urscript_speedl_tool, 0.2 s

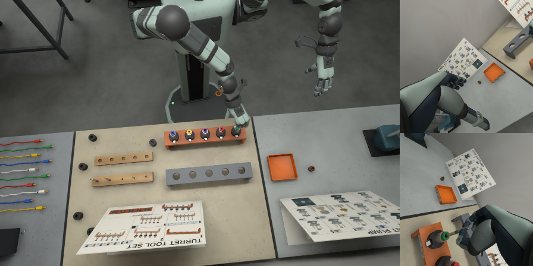R 165 881 360, 3 100 -4, 54 -5 -84, 0, tips 15 29 90, 16 44 92, 5 36 57, -9 35 51. L 414 733 462, 0 100 0, -23 0 97, 81, tips 13 10 103, 18 -89 104, 3 -89 105, -11 -90 102. Base. Camera 1087, 0 94 34, 100 0 0

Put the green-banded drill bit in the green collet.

speedl(in_tool([-0.002, -0.001, 0.015, 0.00, 0.00, 0.00]), a=5) # right
rq_move(254) # right
set_thumb([0.000, 0.000, 0.000]) # right
set_index([0.000, 0.000, 0.000]) # right
set_middle([0.000, 0.000, 0.000]) # right
set_ring([0.000, 0.000, 0.000]) # right
speedl(in_tool([0.000, 0.000, 0.000, 0.00, 0.00, 0.00]), a=5) # left
rq_move(0) # left
set_thumb([0.000, 0.000, 0.000]) # left
set_index([0.000, 0.000, 0.000]) # left
set_middle([0.000, 0.000, 0.000]) # left
set_ring([0.000, 0.000, 0.000]) # left
set_base([0.000, 0.000, 0.00])
